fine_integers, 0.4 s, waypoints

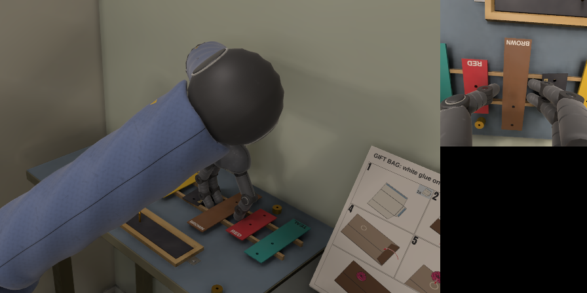R 679 -101 25, 0 -1 -100, -27 96 -1, 55, tips 0 -39 177, 15 38 178, -15 38 178. Base. Camera 90 -1007 775, 46 74 -48, 86 -51 4
67922,-10082,2495,4207,-31130,176,5494,0,-3945,17659,1517,3803,17808,-1517,3797,17814,0,0,0

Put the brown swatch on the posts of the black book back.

67925,-10079,2489,4256,-31184,124,4411,0,-3445,17659,1517,3303,17808,-1517,3297,17814,0,5,-4
